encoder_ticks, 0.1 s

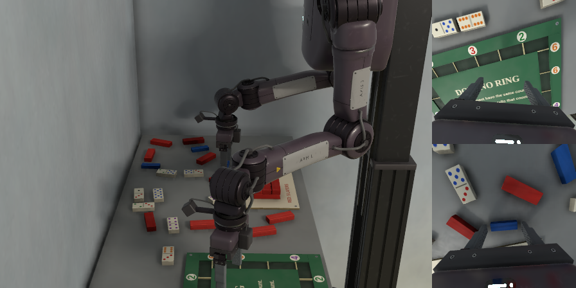R joints -21 3 -3 101 -11 -80 23, 333 -205 21, 0 0 -100, -15 -99 0, 75. L joints -7 -5 34 99 27 -91 99, 322 439 76, 0 0 -100, -34 -94 0, 90. Torso joints 859. Base. Camera 330 1409 813, 2 -91 -41, -100 -2 0
1813,2083,2014,3196,1926,1139,2310,75,1965,1996,2435,3179,2353,1014,3178,90,859,0,0,2048

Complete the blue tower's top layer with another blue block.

1818,2086,2011,3182,1929,1148,2312,58,1965,1996,2435,3180,2353,1014,3178,90,859,0,0,2048
